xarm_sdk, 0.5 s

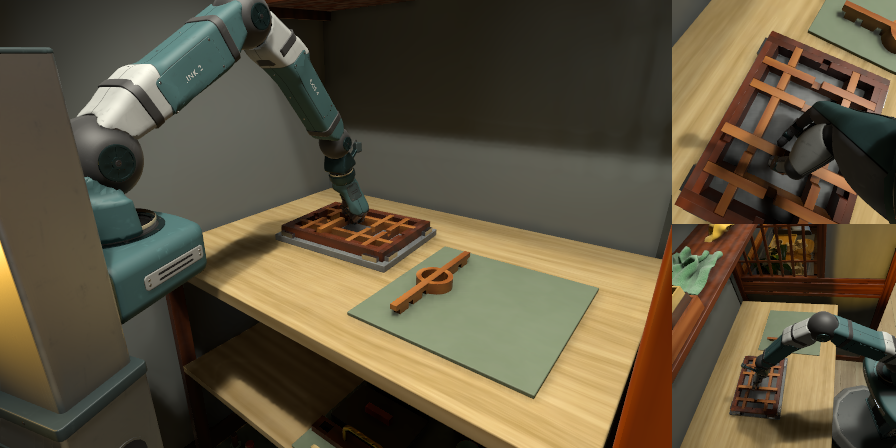R 675 -126 51, 52 46 -72, -24 -73 -64, 10, tips 16 29 124, 16 63 125, 7 45 63. Base. Camera -347 -526 452, 86 37 -36, 38 -92 -3
arm.set_servo_cartesian([674.7, -125.6, 51.4, -138.2, -15.5, -31.7])
arm.set_gripper_position(88)
arm.move_thumb(15.5, 29.1, 123.6)
arm.move_index(16.3, 63.2, 124.9)
arm.move_middle(6.9, 44.9, 62.8)
base.move(0.0, 0.0, 0.0)

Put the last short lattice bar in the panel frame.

arm.set_servo_cartesian([661.4, -115.1, 51.6, -138.0, -15.4, -31.7])
arm.move_thumb(15.7, 29.6, 123.6)
arm.move_index(16.2, 62.7, 124.9)
arm.move_middle(6.9, 45.0, 62.8)
base.move(0.2, 0.0, 0.0)
